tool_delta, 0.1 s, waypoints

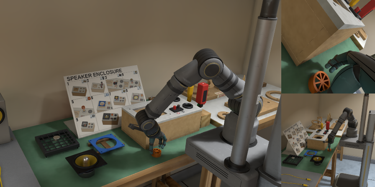R 101 700 1068, 0 100 1, 66 -1 75, 56, tips 13 5 104, 20 74 106, 5 74 105. Base. Camera 729, 2 38 92, 100 -5 0

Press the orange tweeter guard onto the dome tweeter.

R500500510500500500493t500505500i500496500m500495500 B500499500
